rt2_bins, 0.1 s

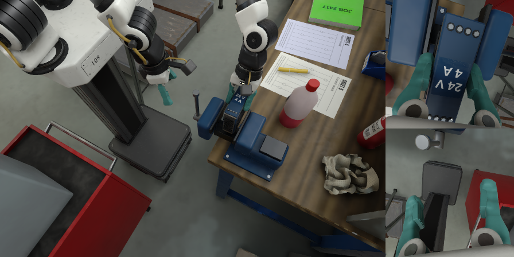R 370 -78 266, 15 7 -99, 41 -91 0, 72. L 542 8 198, 0 -37 -93, -100 0 0, 39. Camera 631 -352 762, -26 36 -90, 87 49 -6

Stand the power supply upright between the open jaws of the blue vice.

0 128 128 128 128 128 128 0 128 120 125 128 128 128 153
